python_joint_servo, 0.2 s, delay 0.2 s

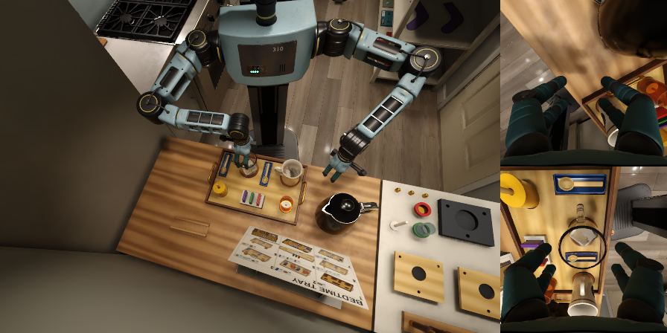R joints 76 42 -90 123 -104 87 96, 365 -101 163, 0 1 -100, -97 25 0, 89, tips 18 -53 131, 19 52 132, -19 52 132, -19 -53 131. L joints 92 64 -109 112 -96 68 3, 445 256 140, 6 -6 -100, 69 -72 9, 47, tips 19 32 130, 19 -31 131, -19 -31 131, -19 31 131. Torso joints 767. Base. Camera 791 -3 1035, -39 -8 -92, 0 100 -9
right.servo_j([1.333, 0.732, -1.571, 2.139, -1.810, 1.525, 1.668])
right.gripper.move(0.089)
right.move_thumb(0.018, -0.053, 0.131)
right.move_index(0.019, 0.052, 0.132)
right.move_middle(-0.019, 0.052, 0.132)
right.move_ring(-0.019, -0.053, 0.131)
left.servo_j([1.604, 1.109, -1.907, 1.948, -1.679, 1.193, 0.047])
left.gripper.move(0.047)
left.move_thumb(0.019, 0.032, 0.130)
left.move_index(0.019, -0.031, 0.131)
left.move_middle(-0.019, -0.031, 0.131)
left.move_ring(-0.019, 0.031, 0.131)
torso.move(0.767)
base.move(0.000, 0.000, 0.000)

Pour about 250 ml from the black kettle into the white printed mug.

right.servo_j([1.374, 0.733, -1.567, 2.148, -1.765, 1.539, 1.672])
right.move_thumb(0.018, -0.052, 0.131)
right.move_index(0.019, 0.053, 0.132)
right.move_middle(-0.019, 0.053, 0.132)
right.move_ring(-0.019, -0.052, 0.131)
left.servo_j([1.632, 1.106, -1.934, 1.950, -1.668, 1.188, 0.048])
left.move_thumb(0.019, 0.031, 0.130)
left.move_index(0.019, -0.032, 0.131)
